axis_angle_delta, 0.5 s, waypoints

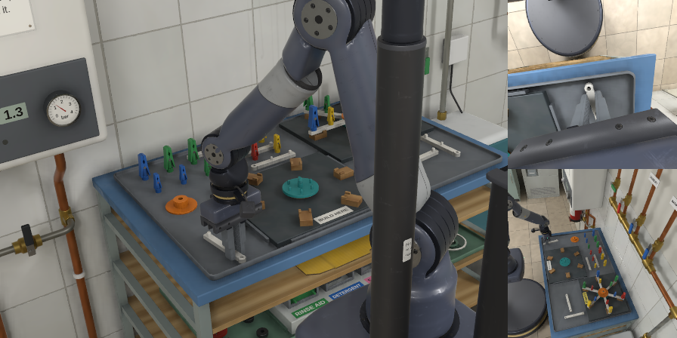R 370 161 20, 0 0 -100, -16 99 0, 13. Base. Camera -599 648 772, 77 -43 -47, -51 -86 -6

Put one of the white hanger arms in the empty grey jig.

position: 1.8 -2.4 3.1; rotation: 0.06 -0.16 0.99 2.4; gripper: 0.0
